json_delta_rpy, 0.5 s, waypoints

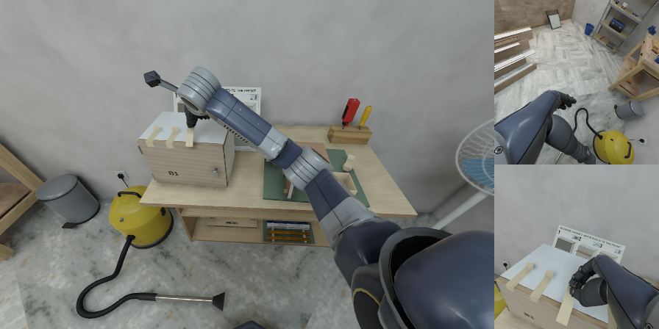R 665 -38 288, 31 30 -90, 89 -42 16, 0, tips 15 42 124, 23 54 125, 6 53 125, -10 43 55, -22 42 51. L 328 436 288, 78 5 -62, 37 -84 39, 96, tips 15 12 123, 21 -106 124, 4 -106 125, -13 -107 122, -28 -104 102. Base. Head -20 43. Camera 111 -27 598, 69 -25 -68, -34 -94 0

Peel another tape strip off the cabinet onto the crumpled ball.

{"right": {"position": {"x": -65.3, "y": -94.3, "z": -1.1}, "rotation": {"roll": 1.5, "pitch": 1.0, "yaw": -0.4}, "thumb": {"thumb_x": 1.0, "thumb_y": 13.0, "thumb_z": -5.0}, "index": {"index_x": -1.0, "index_y": -7.0, "index_z": -3.0}, "middle": {"middle_x": 0.0, "middle_y": -6.0, "middle_z": -3.0}, "ring": {"ring_x": -0.1, "ring_y": 0.3, "ring_z": -0.2}, "little": {"little_x": 0.4, "little_y": 0.0, "little_z": 0.0}}, "left": {"position": {"x": -0.5, "y": -0.5, "z": 0.3}, "rotation": {"roll": 0.1, "pitch": -0.1, "yaw": 0.0}}}
